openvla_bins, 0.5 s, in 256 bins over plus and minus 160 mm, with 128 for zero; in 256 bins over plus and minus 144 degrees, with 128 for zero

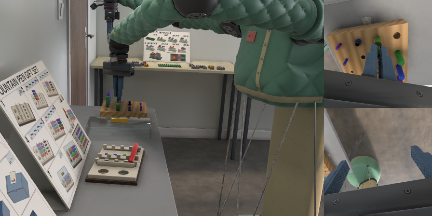R -254 -355 1788, -5 97 25, -8 -25 96, 110. L -168 -55 1399, -5 97 25, -95 -12 29, 5. Camera 422, 5 -97 -25

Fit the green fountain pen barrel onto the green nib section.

128 128 128 128 128 128 255 129 126 127 128 128 128 65
